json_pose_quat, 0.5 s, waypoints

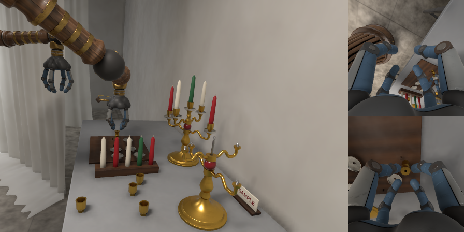R 702 97 90, 0 0 -100, 97 26 -1, 40, tips 0 -30 179, 30 0 179, 0 29 179, -30 0 179. L 471 360 259, 0 0 -100, 66 75 0, 59, tips 0 40 179, 39 0 179, 0 -39 179, -39 0 179. Camera 93 -936 468, 69 68 -24, 71 -69 11
{"right": {"position": [0.702, 0.097, 0.090], "rotation": [0.001, -0.610, -0.792, 0.002], "gripper": 0.040, "thumb": [0.000, -0.030, 0.179], "index": [0.030, 0.000, 0.179], "middle": [0.000, 0.029, 0.179], "ring": [-0.030, 0.000, 0.179]}, "left": {"position": [0.471, 0.360, 0.259], "rotation": [0.002, 0.352, 0.936, -0.001], "gripper": 0.059, "thumb": [0.000, 0.040, 0.179], "index": [0.039, 0.000, 0.179], "middle": [0.000, -0.039, 0.179], "ring": [-0.039, 0.000, 0.179]}}

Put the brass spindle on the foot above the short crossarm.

{"right": {"position": [0.700, 0.097, 0.077], "rotation": [0.000, -0.610, -0.793, 0.001], "gripper": 0.042, "thumb": [0.000, -0.031, 0.179], "index": [0.031, 0.000, 0.179], "middle": [0.000, 0.030, 0.179], "ring": [-0.031, 0.000, 0.179]}, "left": {"position": [0.471, 0.360, 0.258], "thumb": [0.000, 0.041, 0.179]}}
